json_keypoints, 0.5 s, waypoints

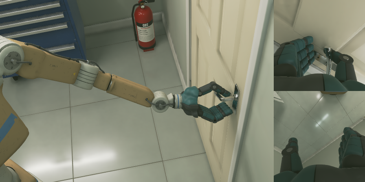R 662 -241 967, 0 0 -100, 0 100 0, 156, tips 0 -96 181, 43 93 184, 14 93 184, -14 93 184, -43 93 184. L 532 770 947, 77 62 -14, -26 51 82, 35, tips 0 29 179, 43 -31 184, 14 -31 184, -14 -31 184, -43 -31 184. Camera 891 -86 2162, -45 45 -77, 80 59 -12
{"right": {"points": [662.3, -241.2, 1087.0, 662.1, -329.7, 967.2, 662.0, -153.3, 966.8], "thumb": [0.0, -95.8, 180.6], "index": [42.7, 92.9, 183.7], "middle": [14.2, 92.9, 183.7], "ring": [-14.2, 92.9, 183.7], "little": [-42.7, 92.9, 183.7]}, "left": {"points": [439.3, 696.1, 963.8, 525.1, 784.3, 968.9, 539.1, 756.2, 924.1], "thumb": [0.0, 29.2, 179.1], "index": [42.7, -31.3, 183.6], "middle": [14.2, -31.3, 183.6], "ring": [-14.2, -31.3, 183.6], "little": [-42.7, -31.3, 183.6]}}

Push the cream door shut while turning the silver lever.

{"right": {"points": [661.3, -241.1, 1087.5, 661.3, -329.6, 967.7, 661.2, -153.2, 967.4]}, "left": {"points": [426.6, 707.6, 989.0, 512.8, 796.1, 995.1, 513.6, 778.9, 937.9], "thumb": [0.0, 34.6, 181.3], "index": [42.7, -31.4, 183.0], "middle": [14.2, -31.4, 183.0], "ring": [-14.2, -31.4, 183.0], "little": [-42.7, -31.4, 183.0]}}
